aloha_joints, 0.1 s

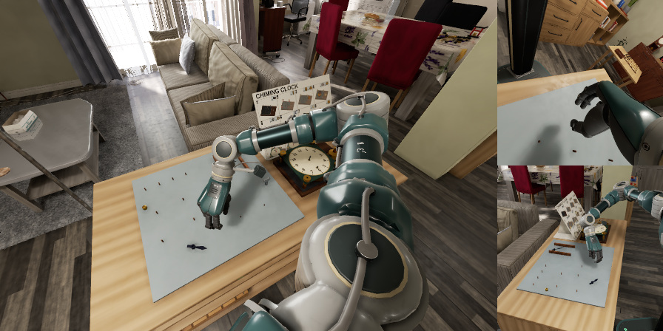R joints 83 77 -105 115 118 -61 -82, 354 -221 101, -1 -1 -100, -28 96 0, 31, tips 15 24 124, 24 70 125, 6 69 125, -10 40 66, -21 39 59. Torso joints 652. Base. Head -49 47. Camera 105 -65 643, 45 -51 -73, -75 -66 0
[1.447, 1.341, -1.832, 2.007, 2.053, -1.065, -1.433, 0.32, 0.015, 0.024, 0.124, 0.024, 0.070, 0.125, 0.006, 0.069, 0.125, -0.010, 0.040, 0.066, -0.021, 0.039, 0.059, 0.652, 0.000, 0.000, 0.000, -0.849, 0.822]

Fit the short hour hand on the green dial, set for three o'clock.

[1.429, 1.180, -1.816, 1.960, 2.050, -1.096, -1.472, 0.32, 0.015, 0.024, 0.124, 0.024, 0.069, 0.125, 0.006, 0.069, 0.125, -0.010, 0.040, 0.066, -0.021, 0.039, 0.059, 0.652, 0.000, 0.000, 0.000, -0.847, 0.822]
